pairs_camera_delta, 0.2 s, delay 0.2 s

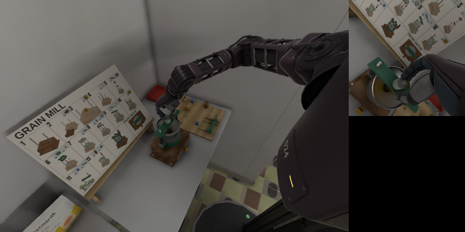R -28 0 690, 21 70 68, -91 -11 40, 29, tips 12 15 104, 20 54 105, 5 59 105, -8 34 54, -18 34 49. Base. Camera 742, -4 -67 -74

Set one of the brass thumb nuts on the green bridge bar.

position x=-1 y=-8 z=+3 rotation rx=+0.1 ry=+0.3 rz=-0.2 grip=+14 thumb thumb_x=+0 thumb_y=-3 thumb_z=+0 index index_x=-1 index_y=+13 index_z=+0 middle middle_x=+0 middle_y=+8 middle_z=+0 ring ring_x=+0 ring_y=+0 ring_z=+1 little little_x=+0 little_y=-1 little_z=+1 | base forward=+0 left=+0 turn_left=+0.0
